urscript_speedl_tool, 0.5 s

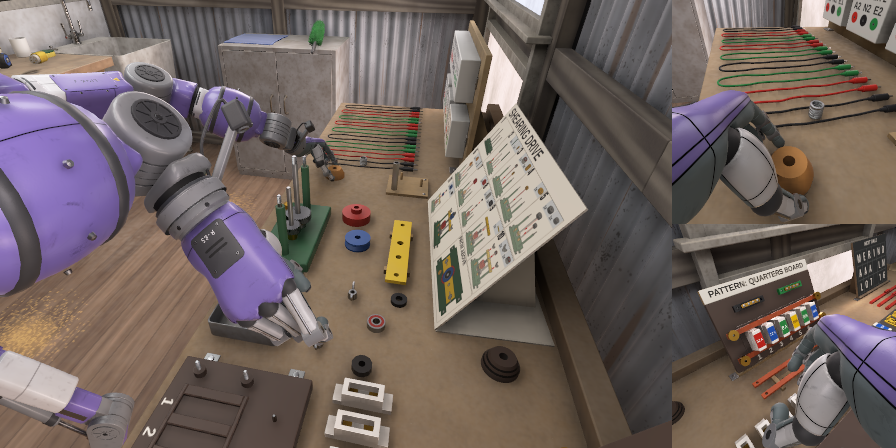R -19 290 264, 53 82 21, 37 0 -93, 25, tips 16 19 106, 16 74 108, 6 44 74, -10 40 66. L -8 510 991, 57 82 -10, -18 0 -98, 39, tips 15 -10 124, 15 -84 125, 6 -44 74, -10 -41 66. Base. Camera 529, 0 58 82, 100 0 0

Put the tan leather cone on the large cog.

speedl(in_tool([0.000, 0.000, 0.000, 0.00, 0.00, 0.00]), a=5) # right
rq_move(189) # right
set_thumb([0.000, 0.000, 0.000]) # right
set_index([0.000, 0.000, 0.000]) # right
set_middle([0.000, 0.000, 0.000]) # right
set_ring([0.000, 0.000, 0.000]) # right
speedl(in_tool([-0.004, 0.000, 0.007, 0.00, 0.00, 0.00]), a=5) # left
rq_move(206) # left
set_thumb([0.001, -0.020, -0.002]) # left
set_index([0.003, 0.018, -0.002]) # left
set_middle([0.000, 0.000, -0.010]) # left
set_ring([0.000, 0.000, -0.008]) # left
set_base([0.000, 0.000, 0.000])
